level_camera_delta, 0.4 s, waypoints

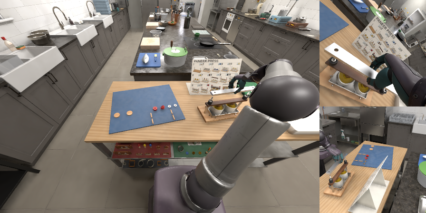R 470 433 531, 3 100 2, -18 -1 98, 27, tips 15 26 124, 23 68 125, 6 68 126, -10 42 56, -22 42 51. Base. Head 0 48. Camera 1511, 0 74 67, 100 0 0

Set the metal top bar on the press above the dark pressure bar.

R499520500500500499485t502522493i499488497m499489496r501499500l501499501 B500499500
